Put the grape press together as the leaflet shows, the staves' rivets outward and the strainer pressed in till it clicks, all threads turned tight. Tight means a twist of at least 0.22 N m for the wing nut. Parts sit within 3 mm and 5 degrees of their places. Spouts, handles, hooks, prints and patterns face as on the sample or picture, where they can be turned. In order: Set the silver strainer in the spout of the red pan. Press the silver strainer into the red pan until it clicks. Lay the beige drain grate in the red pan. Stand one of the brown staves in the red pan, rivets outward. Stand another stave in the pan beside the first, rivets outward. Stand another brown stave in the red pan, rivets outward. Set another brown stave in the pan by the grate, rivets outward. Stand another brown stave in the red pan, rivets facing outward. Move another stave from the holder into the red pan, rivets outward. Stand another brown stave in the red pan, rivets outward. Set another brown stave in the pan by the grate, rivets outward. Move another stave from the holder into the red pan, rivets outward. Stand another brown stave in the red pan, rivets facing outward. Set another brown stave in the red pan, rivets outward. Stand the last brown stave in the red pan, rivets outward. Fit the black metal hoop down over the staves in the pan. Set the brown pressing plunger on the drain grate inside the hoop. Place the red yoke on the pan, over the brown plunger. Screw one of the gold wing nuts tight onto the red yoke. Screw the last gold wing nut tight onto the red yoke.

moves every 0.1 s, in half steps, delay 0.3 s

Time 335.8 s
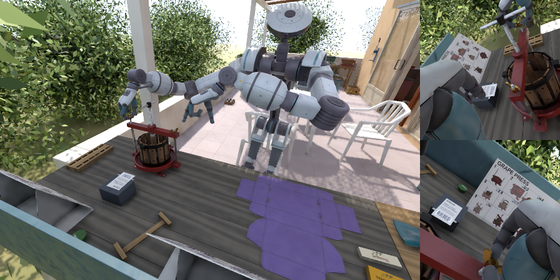C530 R385613506497600496461495408003t526540634i527573635m509556579e463598614 L487596471492600499598508516086t522514652i521371653m509445593e623568437

R500508500
R500510500
R500512500t500506498
R500512500
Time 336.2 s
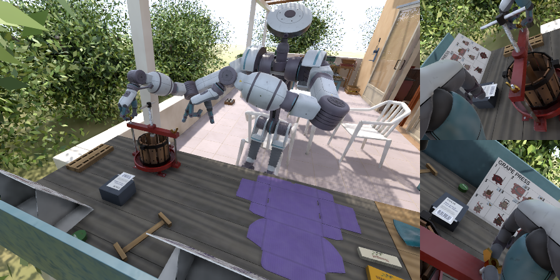C530 R385614506496600496461495408003t526540634i527573635m509556579e463599614 L487596471492600499598509516086t522514652i521371653m509445593e623568437

R500512500
R500512500
R500512500
R500512500
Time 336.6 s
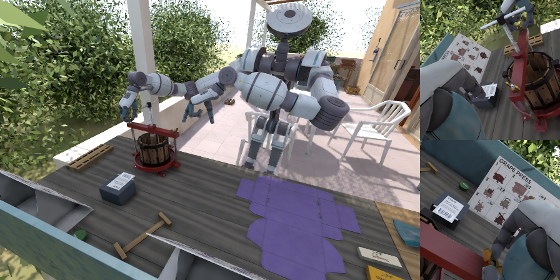C530 R385617506496600496461495408003t525540634i527573635m509556579e463600614 L487596471492600499598508516086t522514652i521371653m509445593e623568437

hold
hold
R498500499
hold
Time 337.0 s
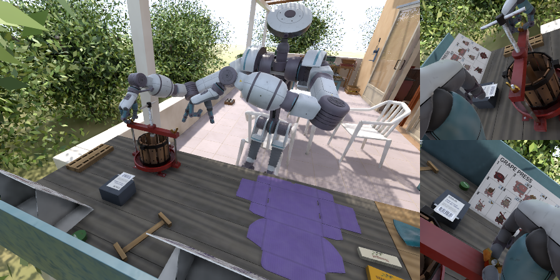C530 R385618506496600496461495408003t525541633i527572635m509556579e464600614 L487596471492600499598509516086t522514652i521371653m509445593e623568437

hold
hold
hold
hold
hold
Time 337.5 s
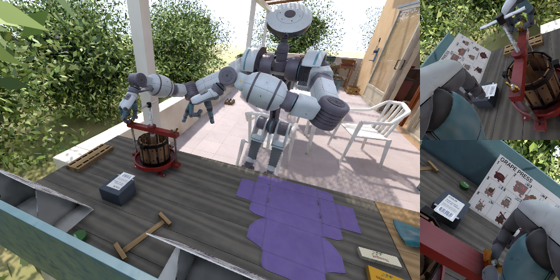C530 R385618506496600496461495408003t525540633i527572635m509556579e464600614 L487596471492600499598509516086t522514652i521371653m509445593e623568437

R501500503t500503499i501496498
R499498504t500501500i500499500
R497496508t500499500i500500499
R495492511i500500499
R494492513t500498500i500500499
R495494514t500498500i500500499
R497498515t500495500i500502499
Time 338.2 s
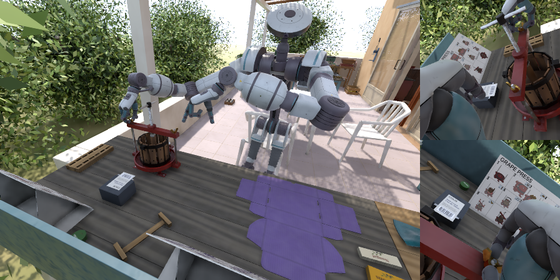C530 R385618506496600496461495408004t526540634i527574636m509556579e464600615 L487596470492600499598508516086t522514652i521371653m509445593e623568437

R499502516t499492501i499508499m500499506
R501502516t499490500i499511498m500500507
R500502514t499489500i498514498m500500507
R500498514t499489504i498515500m500500507
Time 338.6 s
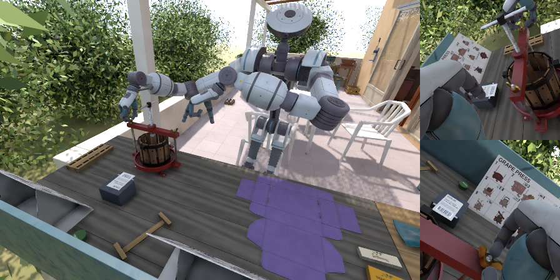C530 R384616509496600496461495408009t525538633i526578636m509556579e464599616 L487596471492600499598509516086t522514652i521371653m509445593e623568437

R501496513t496489511i498510508m500499506
R503490514t496489515i497506513m500499505
R504486515i498503513m500499503
R504484515t499499504
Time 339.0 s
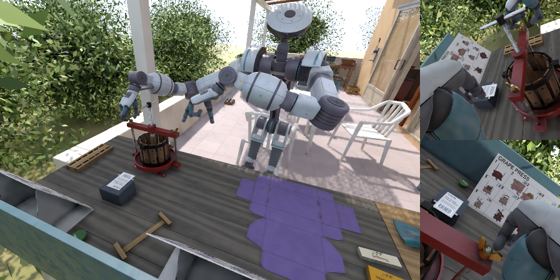C530 R384617512496600496461495408029t524525634i524593634m509556587e464599619 L487596471492600499598509516086t522514652i521371653m509445593e623568437

R505488513t501500500
R503494517i500500501
R503500524t501499500
R513502534
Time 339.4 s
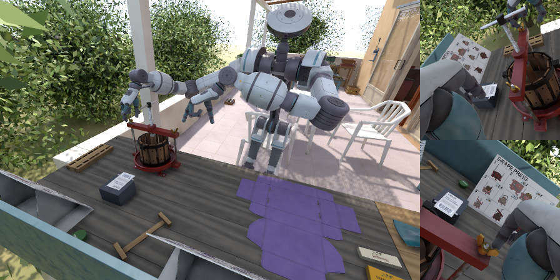C530 R384614515496600496461495408042t520515649i521601649m509554592e464599622 L487596471492600499598509516086t522514652i521371653m509445593e623568437

R528502537
R543502522
R552500499i501496500
R544500475
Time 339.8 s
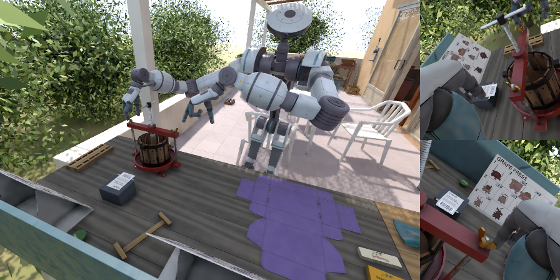C530 R386613519496600496461495408043t522515648i521604650m509554593e464598627 L487596470492600499598508516086t522514652i521371653m509445593e623568437

R530500457
R508502447
R486504449
R467502463i500502500 L498500499
